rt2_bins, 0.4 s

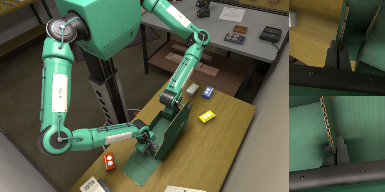R 461 -239 877, 22 0 -98, 2 -100 0, 3. L 454 36 967, -2 46 -89, 2 -89 -46, 2. Base. Camera 758 -548 1843, -45 48 -76, 79 61 -8

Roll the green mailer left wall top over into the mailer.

0 128 128 128 128 128 128 255 128 108 142 128 128 128 254 128 128 128
